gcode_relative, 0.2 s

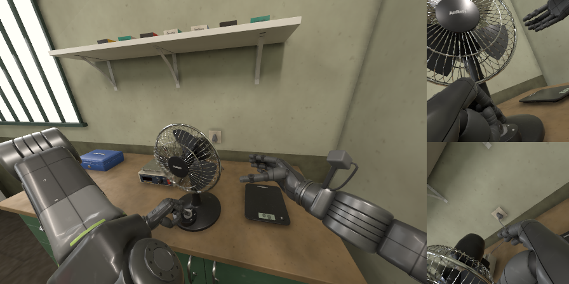R 330 330 285, -54 83 -11, 84 55 2, 96, tips 15 -11 123, 21 104 125, 4 104 125, -13 105 121, -28 103 103. L 176 482 61, 82 -10 -57, -57 -25 -78, 0, tips 21 -44 81, 17 -46 124, 7 -43 74, -10 -40 66, -23 -39 60. Camera 66 83 507, 48 80 -37, 85 -53 -4

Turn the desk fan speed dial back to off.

T2 G91 G1 X5.2 Y0.7 Z0.0
